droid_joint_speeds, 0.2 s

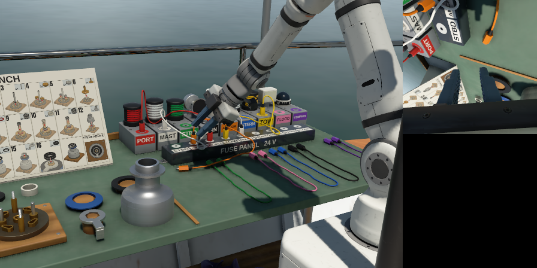R joints -6 23 118 -103 -26 22, 608 152 988, 44 47 -76, -87 3 -49, 28. Torso joints 497. Camera -517 771 1429, 82 -46 -34, -48 -88 3

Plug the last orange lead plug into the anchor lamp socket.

[0.26, 0.42, -0.32, -0.24, -0.79, 1.16, 0.74, 0.000]
